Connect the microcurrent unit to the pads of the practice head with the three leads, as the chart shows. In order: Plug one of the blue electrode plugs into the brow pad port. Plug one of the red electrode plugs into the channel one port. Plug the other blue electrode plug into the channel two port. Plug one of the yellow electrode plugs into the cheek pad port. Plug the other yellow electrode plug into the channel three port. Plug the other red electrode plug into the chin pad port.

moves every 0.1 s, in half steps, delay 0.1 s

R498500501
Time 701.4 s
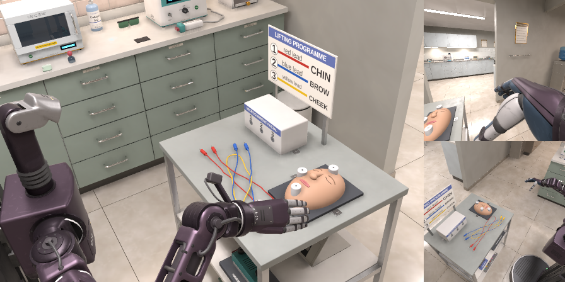C535 R523655408529568568596477482081t513490603i518589604m503590605r489590602l476588586e454666336

R498496501
R499486503e499488498
R498472504e499474498
R498460504e496458498
R498450501e500456500
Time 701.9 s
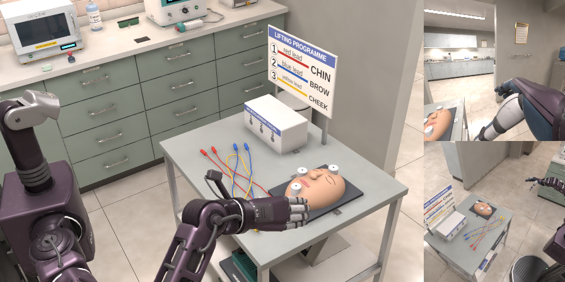C535 R523652408528568568596477482081t513490603i518589604m503590605r489590602l476588586e454664336

R498442501e504452502
R498446501e501452502
R499456503e500458500
R498458501e499460498
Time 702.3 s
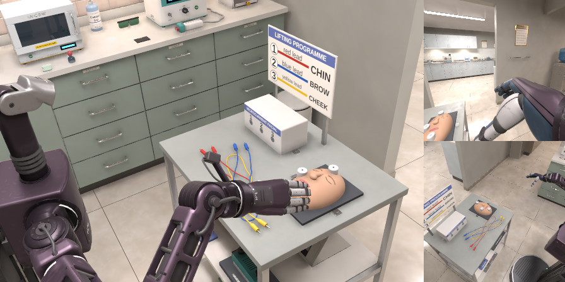C535 R523640408528568568596477483081t513490603i518589604m503590605r489590602l476588586e454652336

R498456504e499456498
R498452504e499452498
R499452503e499450498
R498450501e496450498
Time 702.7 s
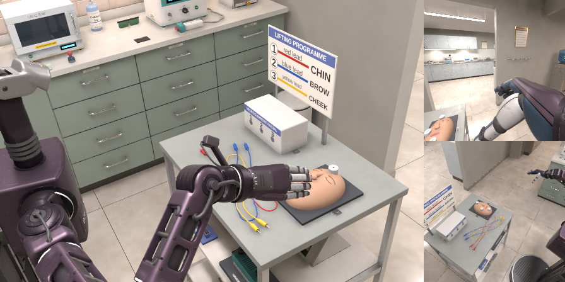C535 R523631408528568568596477482081t513490603i518589604m503590605r489590602l476588586e454643337

R498454501e499454498
R498452501e499456498
R499450503e500454500
R498454504e499456498
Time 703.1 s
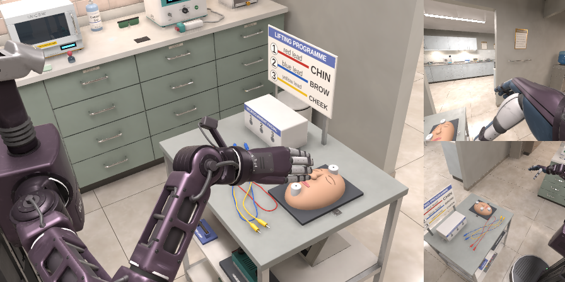C535 R523623408528568568596477482081t513490603i518589604m503590605r489590602l476588586e454636336

R497462502e495458496
R497470502e493460493
R498480501e495474496
hold
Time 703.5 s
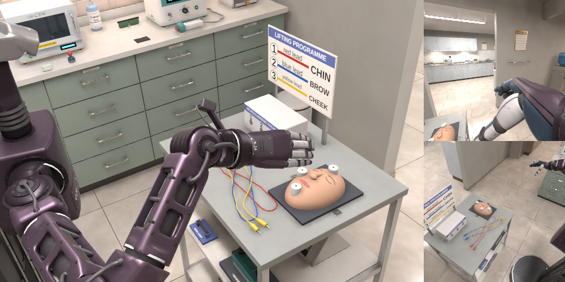C535 R523614408529568568596477482081t513490603i518589604m503590605r489590602l476588586e454625336

hold
hold
hold
hold
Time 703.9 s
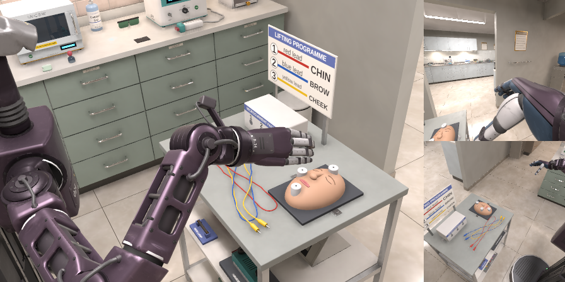C535 R523614408528568568596477482081t513490603i518589604m503590605r489590602l476588586e454626336

B503504506
B509511516
B516521529
B523530542
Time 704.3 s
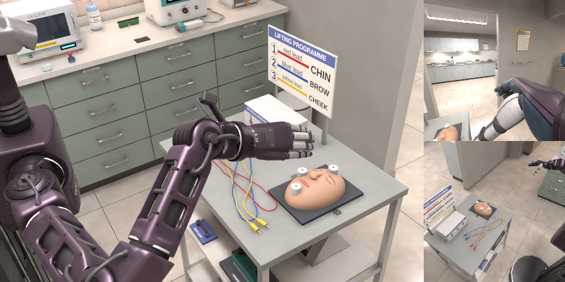C535 R525614418526567569596477486081t513490603i518589604m503590605r489590602l476588586e460625344

B529538553
B533545561
B537550568
B539553573
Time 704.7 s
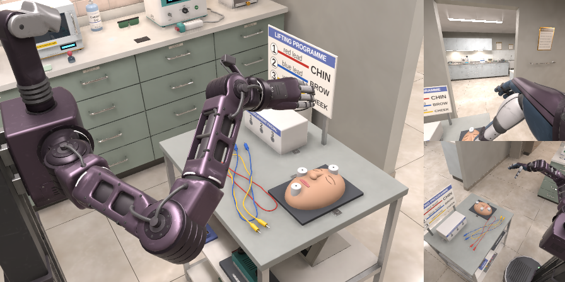C535 R533614466513568572597477503081t513490603i518589604m503590605r489590602l476588586e480625381

B540556576
B540557577
B539555575
B537552571
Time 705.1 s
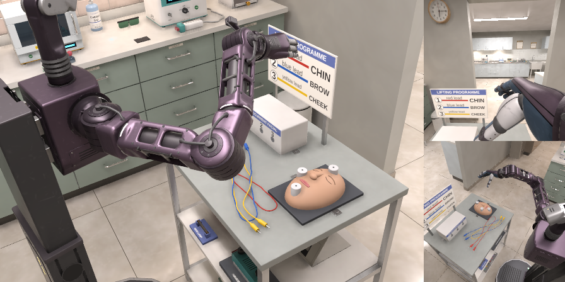C535 R529614528497568573594477525081t513490603i518589604m503590605r489590602l476588586e496625432

B534547564
B529539555
B524532545
B518524534
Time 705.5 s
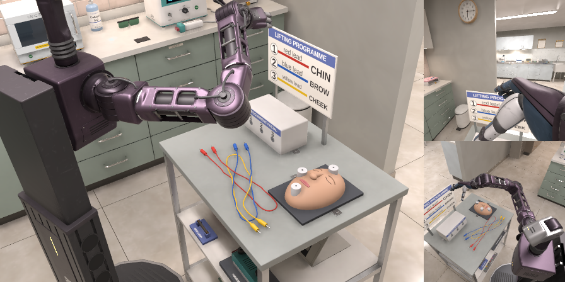C535 R518614568486568572589477539081t513490603i518589604m503590605r489590602l476588586e500626464

B512515521
hold
hold
hold
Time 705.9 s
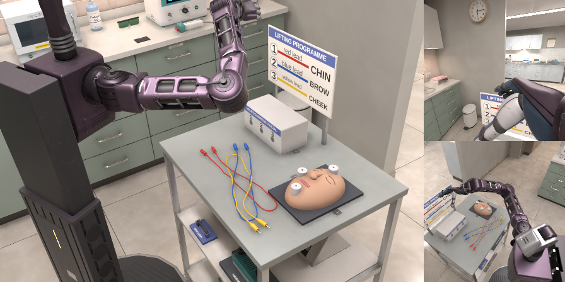C535 R513614582482568571587477543081t513490603i518589604m503590605r489590602l476588586e501626481

hold
hold
hold
hold
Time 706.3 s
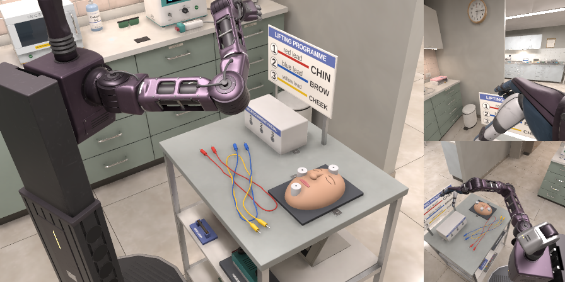C535 R513614581482568571587477543081t513490603i518589604m503590605r489590602l476588586e501625481

hold
hold
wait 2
Rm500498500
Ri498500500m500484499r500491501l500498501
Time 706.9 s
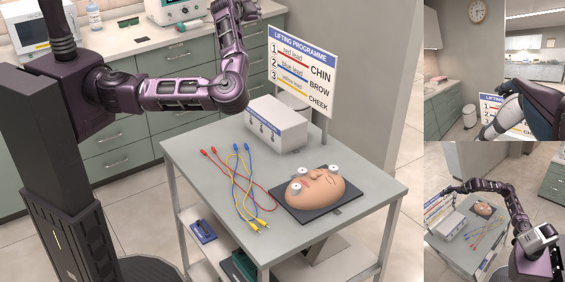C535 R513614581482568571587477543081t513490603i518589604m503590605r489590602l476588586e501625481

Ri496500500m500463488r500464495l502480506
Ri496500500m501453468r502446473l505455497
Ri497500500m502465463r502457456l506449473
Rl503468461
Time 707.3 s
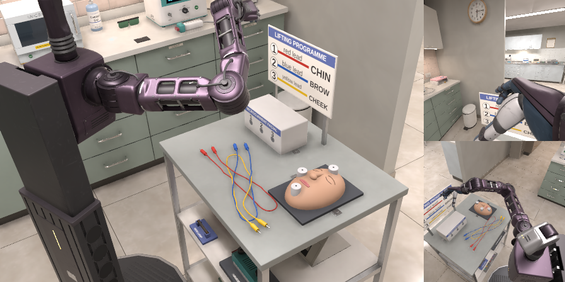C535 R513614581482568571587477543068t513490603i514589604m504552593r489553596l478565591e501625481

Rl502490471
Rm500499495l501499488
Rt500501500i500499500m500500496r500500496l501500495
R499506498498502501500t500508501i500491500
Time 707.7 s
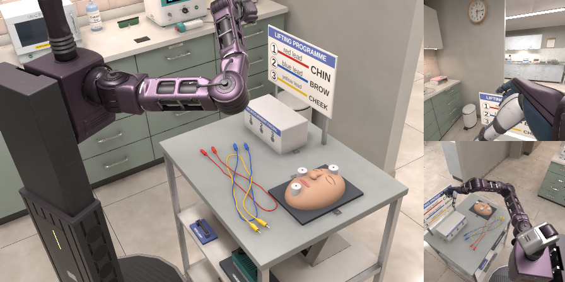C535 R513614581482568571587477543061t513490603i513589604m505536565r491533559l482532553e501625481

R498514494496504500500t500512496i500486493
R500542486491506501500t500515490i500485487l500500499
R501572480488508503500t500512487i500489488
R502600477486510504500t500510490i500490493
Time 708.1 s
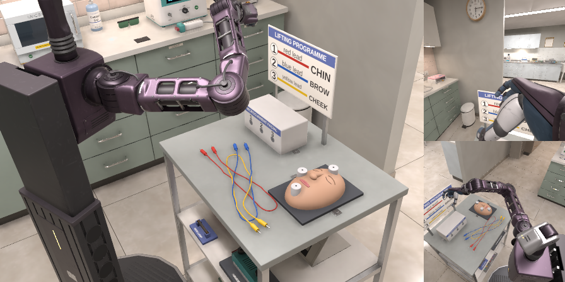C535 R514620579484571569589480541037t513505598i513571595m505536563r491533556l482533550e500627478

R504612476486510504500t501511495i501489498
R504618476485510502500t501511498i501489500
R504620476486510504500t501505499i501495500
R503620479486510504500t500501500i500497500
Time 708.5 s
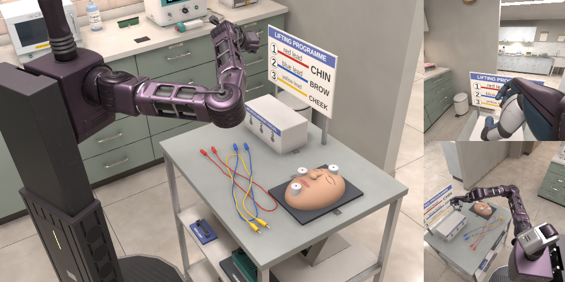C535 R515643573487577563592486537018t514517591i514559592m505536563r491533556l482533550e497631471

R503620479486510504500
R505620478487510501500t500501500
R503620479487508501500t500504500
R503622479488508503500t500502499i500498499
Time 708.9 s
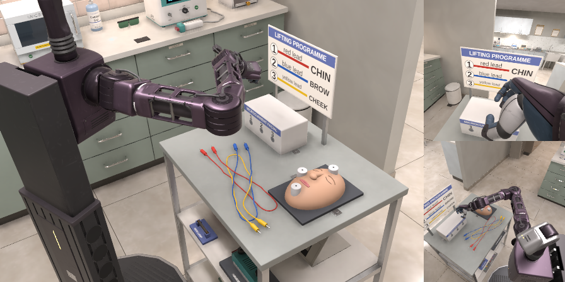C535 R516665569489581557594491532017t514518591i514557591m505536563r491533556l482533550e496633469

R503622479488510503500t500507498i501492497m500500498r500500498l500500498
R503620479488510503500t500502499i500497499m500500499r500501499l500500499
R503622479486510504500t501507498i501494498m500500498r500501498l500500499e507526522
R503618482486510504500t500499501i499504502m500500501r500500501l500500501
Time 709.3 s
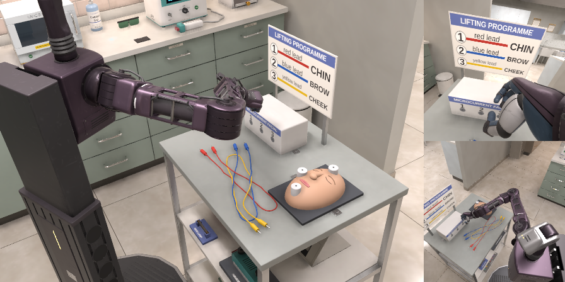C535 R518692564490586550596496526009t514523589i515553590m505536561r491534555l482533549e497639471

R502610485487510501500r500500501
R500592488489506502500i499505502
R500564493494504502500
R501536497
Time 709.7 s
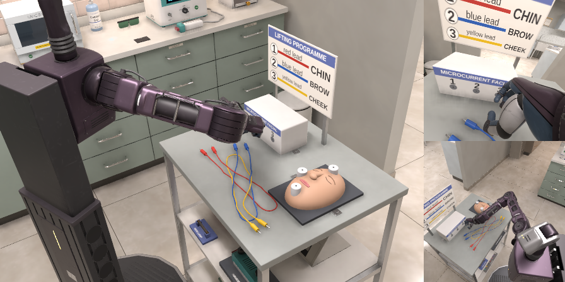C535 R518714561491589544598500521011t514523590i514556592m505536562r492534555l482533550e498646476

R499514498499502498500
hold
hold
hold
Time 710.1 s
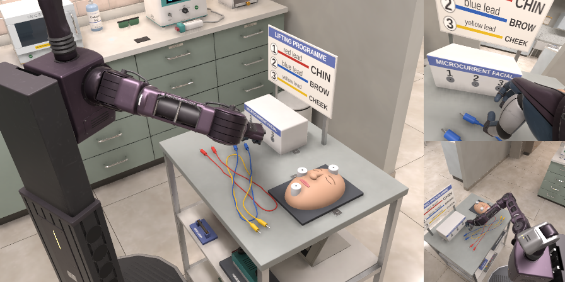C535 R518717560491590543598500520012t514522590i514557592m505536562r492534556l482533550e498647477

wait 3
R497498502
hold
hold
R498498501
hold
hold
R492502503
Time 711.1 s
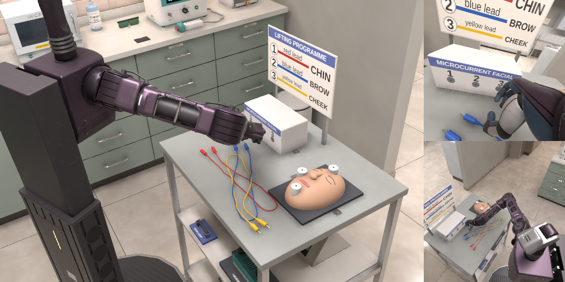C535 R518716561491590543598500520012t514522590i514557592m505536562r491534556l482533550e498647477

R487510506
R485526507
R489540505498500501500
R492540503
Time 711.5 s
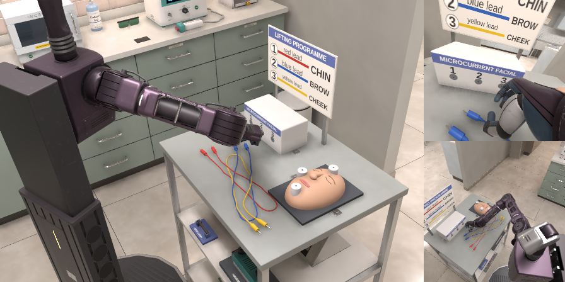C535 R516720561491590543598500520012t514522590i514557592m505536562r492534556l482533550e498648478

R496530500
R497514499
hold
hold
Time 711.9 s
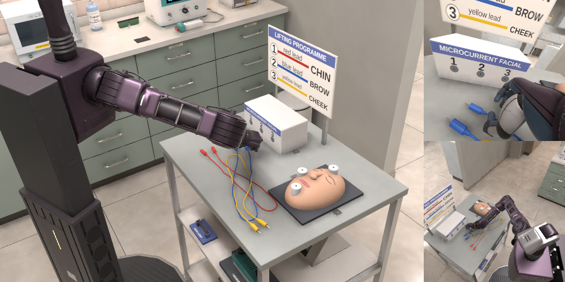C535 R516725562491590543598501520012t514522590i514557592m505536562r492534556l482533550e498652480

R496500509
R496504519e505504518
R492512531
R490520537
R491532534
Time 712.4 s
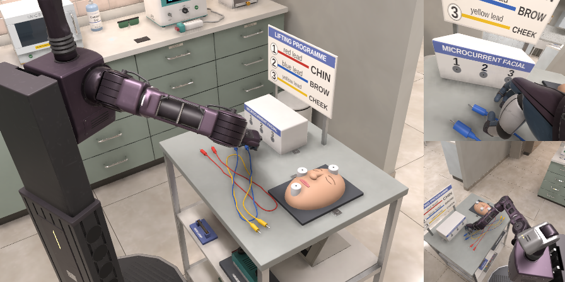C535 R515726565491590543598500520012t514522590i514557592m505536562r492534556l482533550e498653483

R493538526501500497500
R494534516
R495526508t501505500i501495500
hold
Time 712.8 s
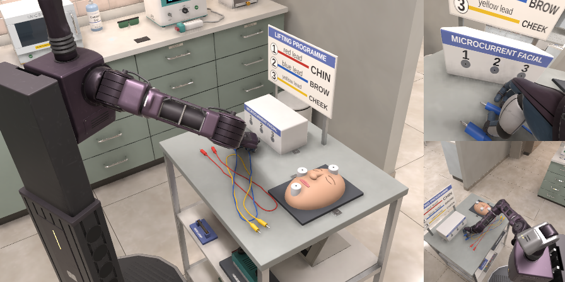C535 R514734571492590543598499520012t514522590i514557592m505536562r491534556l482533550e497659490

Ri500495500
Rt499497500i500495500
R498508501t499497500i500495500
Ri500495500
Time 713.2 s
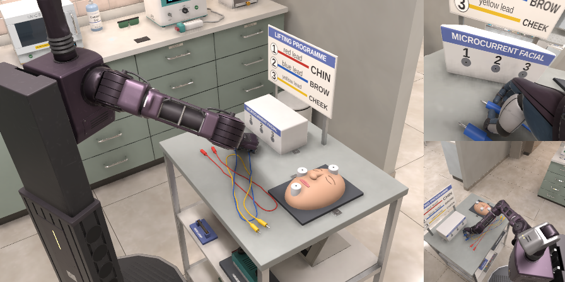C535 R514734571492590543598499520006t515525590i515550592m505536560r492534556l482533550e497660490

Ri501495500
Ri500497500
Rt500506498i501494496m500500501r500500499l501500499
Rt501513495i502490492m500500498r500500497l501500498
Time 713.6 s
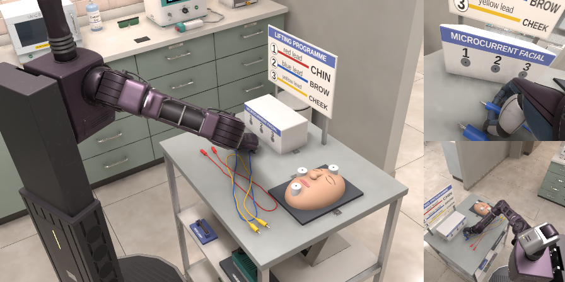C535 R515734571492590543598499520006t515523590i516546592m505536561r491534556l482533550e497660490

Rt502518492i504486489
Rm500500497l501500498
Rt501517492i503484490r500500498l501500498
Rm500500497r500500498
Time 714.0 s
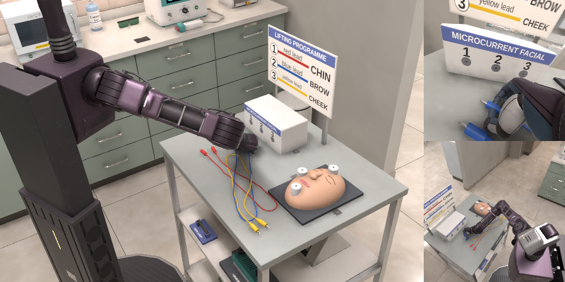C535 R514734571492590543598499520002t516526589i516546590m505537558r492534553l483533548e497660490

Rr500500498l500500498
Rm500500497r500500498l500500498
hold
R498506501m500500498r500500498l500501498
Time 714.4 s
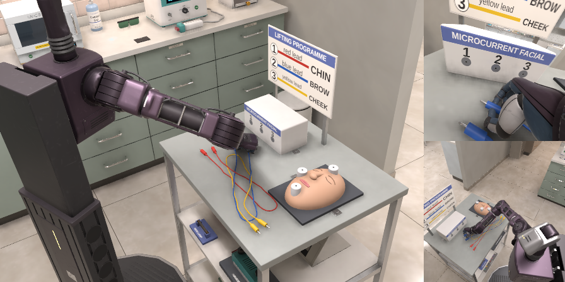C535 R514734570492590543598499520002t516527590i516546591m505537555r492533550l482533545e497660490

hold
hold
Rm500501499r500501499l500501499
R498504501
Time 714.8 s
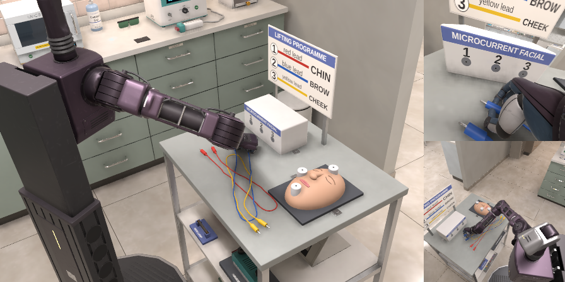C535 R514734570492590543598499520002t516527590i516546591m505537553r492534549l482534543e497660490

R500490500
R503468498
R512436490497494492500t501515492r500501499l500501500
R522412479494486480500t500511495i502489493l500501499
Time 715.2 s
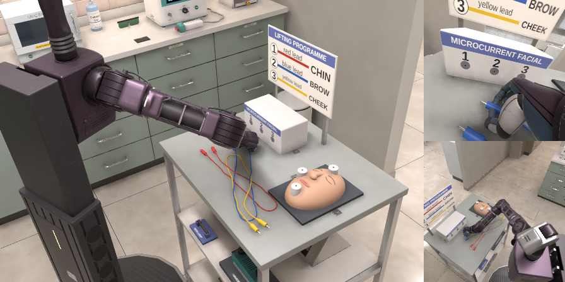C535 R515728570493590542598498521003t515527590i516546592m505538553r492535548l482535543e498656487

R536408463489480469500t500506497i501492496
R548416453485478462500t501508496i502491494r499501499
R558430446482478457500t502510495i503488493
R562440444479480456500t502512494i503487491
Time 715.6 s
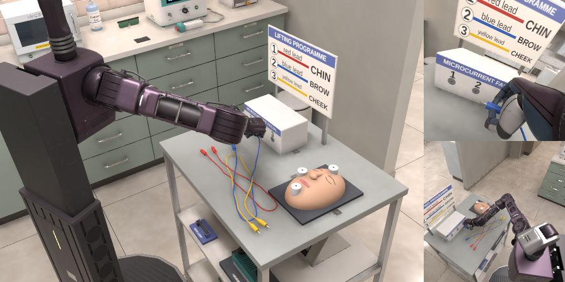C535 R524713562507593535592480534003t514527590i515546592m505538553r492536547l482535542e498648479

R562450441475484457500t501514493i503485490
R566458439472488456500t502516491i504484488l500500501
R567466438469490458500i504483488
R567472438465494461500
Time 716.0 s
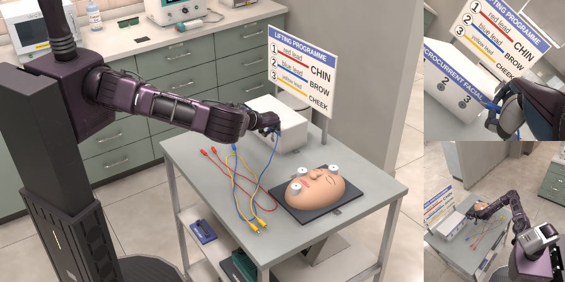C535 R538703549533592520578462549003t514527590i516546592m505538553r491536547l481536542e496641470

R567478438462498463500
R570482439459500465500
R570486439456502469500
R570488439453506471500
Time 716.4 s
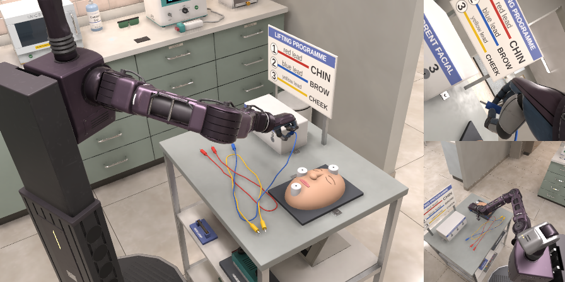C535 R555699534557582493566459563002t515527590i516546592m505538553r491536547l481536543e495638466

R567494441451508475500
R568498442448510478500
R565504446447510484500e513510527
R564508447446512487500e515510535
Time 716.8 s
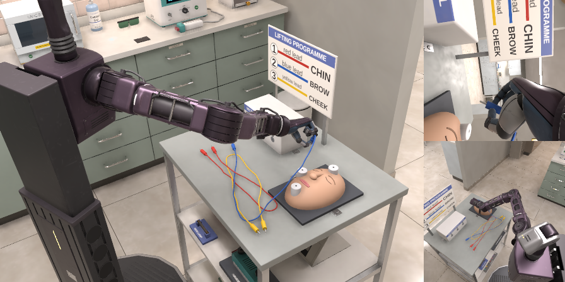C535 R567698522566567467564471571002t515527590i516546592m505538553r491536547l481536543e496639468

R558512453447512491500e514518541
R551520460448514497500e513524546
R534526471460512500500
R521524484474508500500
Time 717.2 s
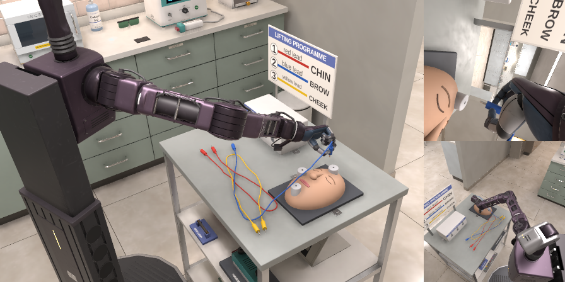C535 R580701512565546439570496571002t515527590i516546592m505538553r491536547l481536543e499643478

R507516493487504501500t502515492i504484489
Rt501513493i503486490
Rt501508496i502490494l500500499
Rt501506497i502492495
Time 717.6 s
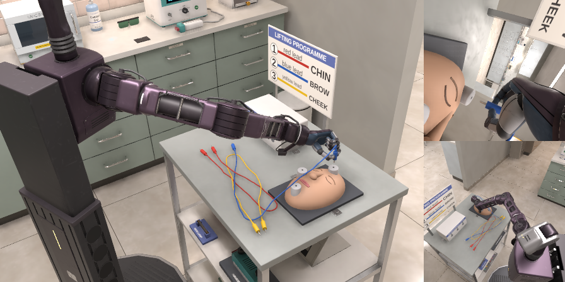C535 R581703510563542435572501570003t515527590i516546592m505538553r491536547l481536543e499645481

hold
Rl501500500
hold
hold
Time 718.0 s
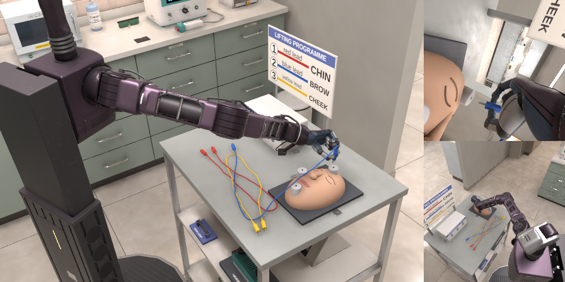C535 R581703510563542435571501570003t515526590i519546592m505538553r491536547l481536542e499645481

hold
hold
hold
hold
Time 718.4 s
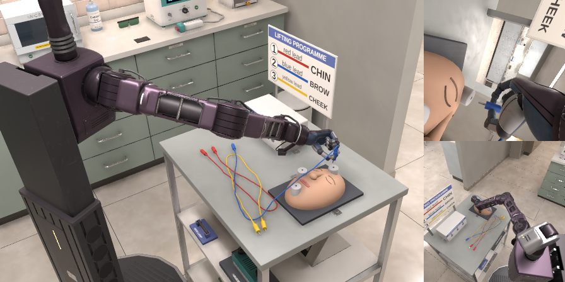C535 R581703510563542435571501570003t515526590i519546592m505538553r491536547l482536542e499645481

hold
hold
R497500499502500496500
R497502499507500493500
R494506499511498488500t502507497i498491494
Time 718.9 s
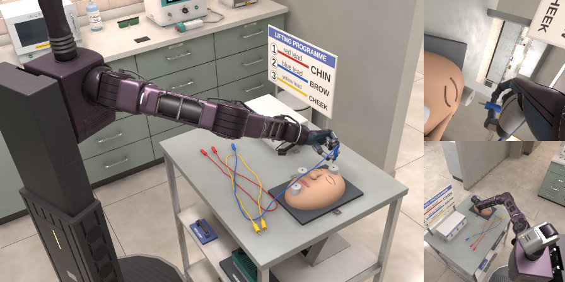C535 R581703510563542435572500570003t515526590i519546592m505538553r491536547l482536542e499645481

R493510497513500487500
R493510497511500488500
R497508499509500492500
R497504499504500495500
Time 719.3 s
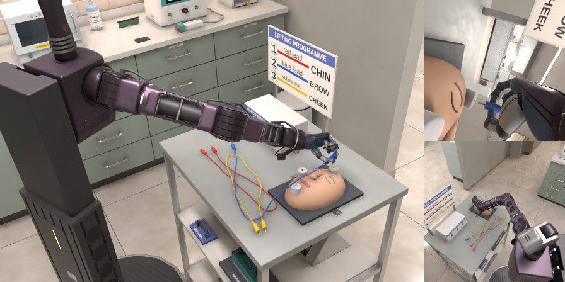C535 R580705510567542439571489570003t515526590i520546592m505538553r491536547l482536542e499647480

hold
hold
Rt503507497
hold
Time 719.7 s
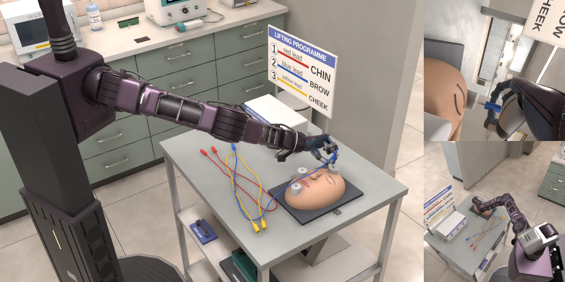C535 R580706510568542440571486569003t515526590i520546592m505538553r491536547l482536542e499647480

R498498501502500499500
R500500500503500498500
R500502500503500498500
R500502500
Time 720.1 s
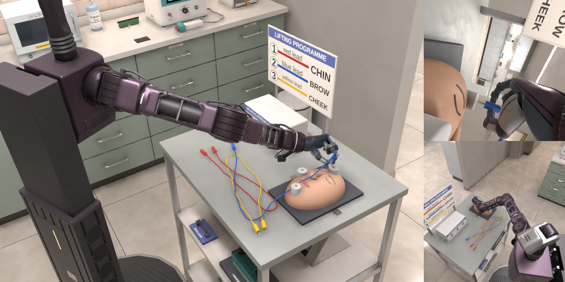C535 R581706510568542440571484569003t517526590i520546592m505538553r491536547l482536542e499648480

R498502501
R498504501
R498504501502500499500
R497506499
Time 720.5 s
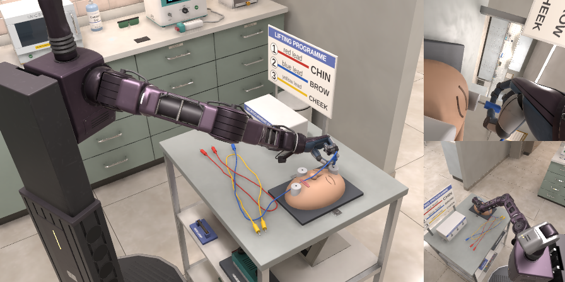C535 R581707510568542440571484569003t516526590i520546592m505538553r491536547l482536542e499648481

R496508500502500499500t503509496i498489493
R497508502503500498500t503511494i498487491
R498510501502500496500t504513494i500486491
R498510501502500496500t504515492
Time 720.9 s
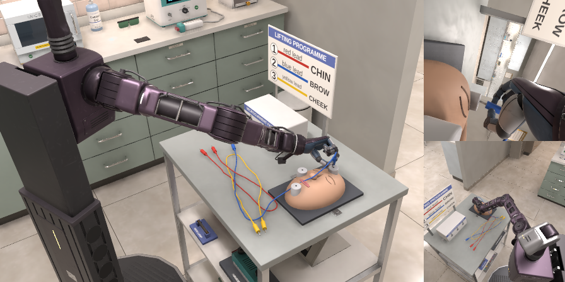C535 R580707510569542441570481568003t516526590i516546591m505538553r491536547l482536542e499649481

R499510503t504516491i503485490
R500500504499500503500t504517491
hold
hold
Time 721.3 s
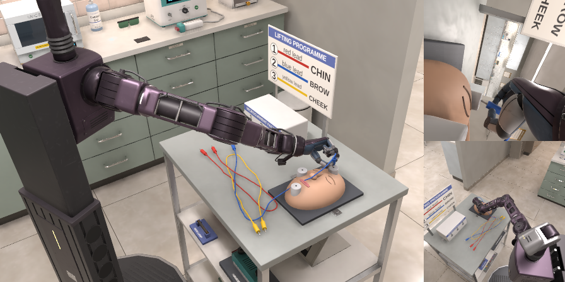C535 R580708509569542441570480568003t516527589i516546591m505538553r491536547l482536542e499649481

hold
hold
hold
hold
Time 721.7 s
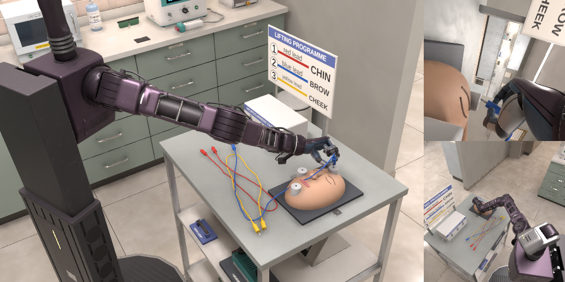C535 R581707510569543441570481568002t518527589i516546592m505538553r491536547l482536542e499649481

hold
hold
R498496504
R498492504t501516492i504484488
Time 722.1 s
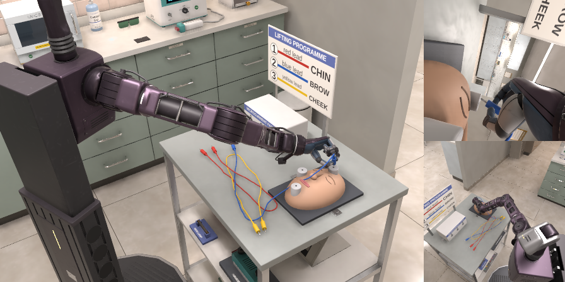C535 R581707510569543441570481568002t518527589i516546592m505538553r491536547l482536542e499649481

R499492503
Rt499511495i503487492
Rt499506498i502492495r500501500
hold
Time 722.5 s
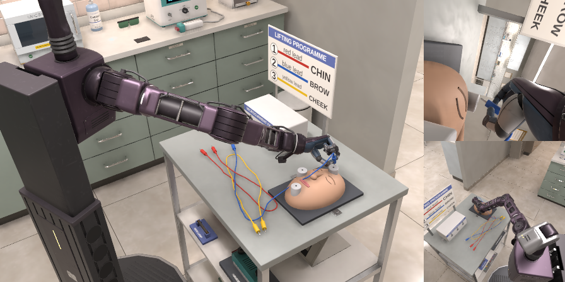C535 R581707510569542441570481568002t518527589i516546592m505538553r491536547l482536542e499649480

Rt499506498
Ri499491494
hold
hold
